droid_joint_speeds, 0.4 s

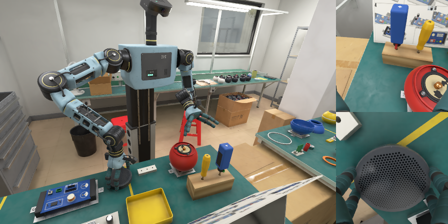R joints 40 75 -81 110 62 -59 89, 343 -342 20, -1 0 -100, 68 -74 -1, 99, tips 20 -57 131, 19 59 131, -19 59 132, -19 -57 132. L joints 0 17 -46 127 -28 -70 134, 461 48 201, 85 -10 -51, -12 -99 0, 112, tips 19 91 116, 19 -88 117, -19 -91 116, -19 90 116. Torso joints 915. Base. Camera 897 -499 614, -72 54 -43, 58 81 4

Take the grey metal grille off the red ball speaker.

[0.00, 0.00, 0.00, 0.00, 0.00, 0.00, 0.00, 0.25, 0.000, 0.000, 0.000, 0.000, 0.002, 0.002, 0.000, 0.002, 0.002, 0.000, -0.002, 0.002, 0.19, 0.02, 0.41, 0.06, 0.52, -0.41, -0.24, 0.00, 0.000, 0.000, 0.000, 0.000, 0.000, 0.000, 0.000, 0.000, 0.000, 0.000, 0.000, 0.000, 0.000, 0.000, 0.000, 0.000]
